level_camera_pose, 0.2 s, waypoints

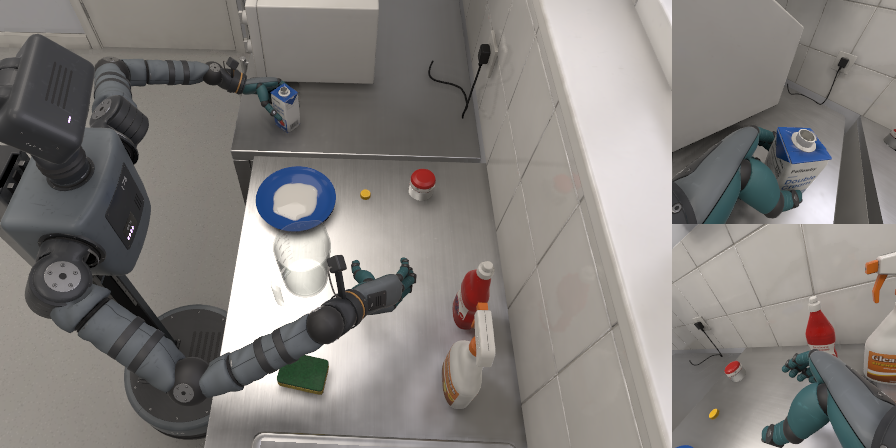R 83 914 493, 1 58 82, 100 0 -1, 81, tips 15 -1 124, 21 95 126, 4 95 126, -12 95 122, -27 96 106. L -144 1044 1058, 60 57 -56, -69 1 -73, 48, tips 16 -14 125, 24 -77 126, 6 -77 125, -10 -43 56, -22 -42 51. Camera 1059, -1 84 54, 100 1 0
R521728373501558582600500499081t500500500i500500500m500500500r500500500l500500500 L464761514560557444431501427048t500500500i500500500m500500500r500500500l500500500

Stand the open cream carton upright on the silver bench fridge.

R521728373500558582600500500081 L464761514560558444431500427052t500503500i500498500m500498500r501501500
